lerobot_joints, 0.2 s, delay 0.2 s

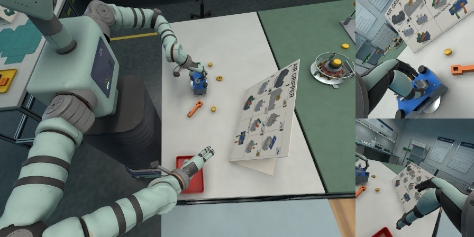R joints 109 106 -142 123 -138 -17 -106, 388 -309 1085, 14 50 -85, 88 32 34, 81, tips 13 -10 103, 18 89 104, 3 90 105. L joints 44 46 -59 122 55 -103 107, 424 128 968, 0 0 -100, -100 1 0, 34, tips 13 -16 104, 18 -63 105, 3 -63 105. Torso joints 358. Base. Camera 386 -480 1714, -9 46 -88, 99 -4 -12
{"right_j1.pos": 109.0, "right_j2.pos": 105.5, "right_j3.pos": -141.7, "right_j4.pos": 122.6, "right_j5.pos": -138.0, "right_j6.pos": -16.8, "right_j7.pos": -106.4, "right_grip.pos": 100, "right_thumb_x.pos": 12.6, "right_thumb_y.pos": -10.3, "right_thumb_z.pos": 103.3, "right_index_x.pos": 17.8, "right_index_y.pos": 89.0, "right_index_z.pos": 104.3, "right_middle_x.pos": 3.4, "right_middle_y.pos": 89.6, "right_middle_z.pos": 105.3, "left_j1.pos": 43.7, "left_j2.pos": 46.4, "left_j3.pos": -59.1, "left_j4.pos": 121.8, "left_j5.pos": 55.5, "left_j6.pos": -102.7, "left_j7.pos": 107.1, "left_grip.pos": 42, "left_thumb_x.pos": 12.6, "left_thumb_y.pos": -16.2, "left_thumb_z.pos": 104.2, "left_index_x.pos": 18.0, "left_index_y.pos": -62.6, "left_index_z.pos": 105.2, "left_middle_x.pos": 2.9, "left_middle_y.pos": -63.2, "left_middle_z.pos": 105.0, "t1.pos": 358.2, "forward.pos": 0.0, "left.pos": 0.0, "turn_left.pos": 0.0}

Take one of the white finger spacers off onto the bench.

{"right_j1.pos": 109.0, "right_j2.pos": 105.4, "right_j3.pos": -141.7, "right_j4.pos": 122.5, "right_j5.pos": -137.9, "right_j6.pos": -17.0, "right_j7.pos": -106.4, "right_grip.pos": 100, "right_thumb_x.pos": 12.6, "right_thumb_y.pos": -10.3, "right_thumb_z.pos": 103.3, "right_index_x.pos": 17.8, "right_index_y.pos": 89.0, "right_index_z.pos": 104.3, "right_middle_x.pos": 3.4, "right_middle_y.pos": 89.6, "right_middle_z.pos": 105.3, "left_j1.pos": 42.2, "left_j2.pos": 45.1, "left_j3.pos": -60.5, "left_j4.pos": 119.6, "left_j5.pos": 52.1, "left_j6.pos": -100.9, "left_j7.pos": 106.6, "left_grip.pos": 42, "left_thumb_x.pos": 12.8, "left_thumb_y.pos": -16.5, "left_thumb_z.pos": 104.2, "left_index_x.pos": 18.0, "left_index_y.pos": -62.1, "left_index_z.pos": 105.2, "left_middle_x.pos": 3.0, "left_middle_y.pos": -62.8, "left_middle_z.pos": 104.9, "t1.pos": 358.2, "forward.pos": 0.1, "left.pos": 0.1, "turn_left.pos": 0.0}
